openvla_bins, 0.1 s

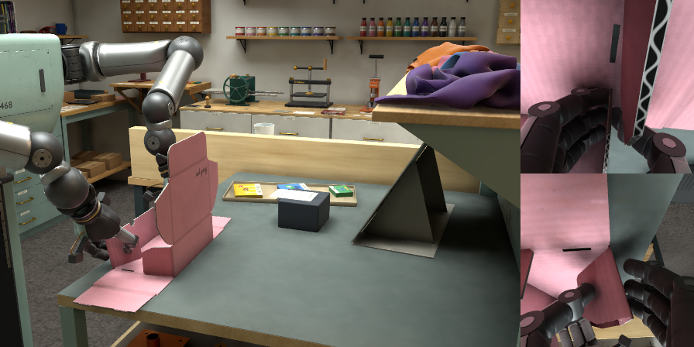R -307 160 1148, 19 58 80, -96 -7 27, 28, tips 0 -21 142, 23 25 145, 0 25 146, -23 25 145. L -159 137 1311, 36 93 11, 28 -22 93, 0, tips 0 9 145, 23 -6 142, 0 -7 146, -23 -6 146. Base. Camera 1352, 0 -96 -26

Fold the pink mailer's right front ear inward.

127 128 131 128 128 128 58 128 128 128 128 128 128 128 128 128 128 128 128 128 128 128 128 128 128 0 128 128 128 128 128 128 128 128 128 128 128 128 128 128 128
